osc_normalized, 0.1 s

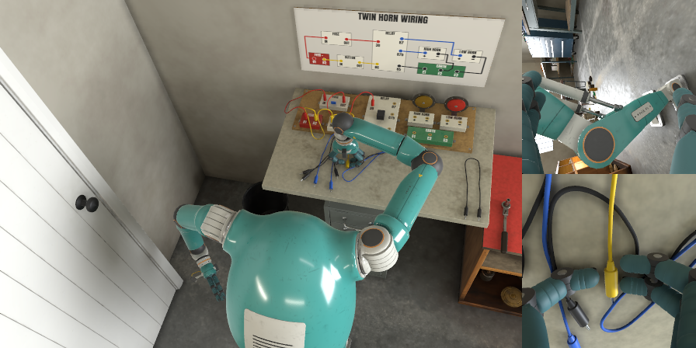R 501 -68 858, 1 -5 -100, 12 -99 5, 18, tips 0 -18 128, 12 18 130, -12 17 130. L 23 370 455, -68 -63 -38, 25 29 -93, 126, tips 0 75 145, 12 -74 147, -12 -74 147. Base. Camera -509 -291 2340, 50 29 -82, 29 -94 -16

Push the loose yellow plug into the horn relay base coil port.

[0.000, 0.000, 0.000, 0.000, 0.000, 0.000, 0.69, 0.000, 0.000, 0.000, 0.000, 0.000, 0.000, 0.000, 0.000, 0.000, 0.000, 0.000, 0.000, 0.000, 0.000, 0.000, -1.00, 0.000, 0.000, 0.000, 0.000, 0.000, 0.000, 0.000, 0.000, 0.000, 0.000, 0.000, 0.000]
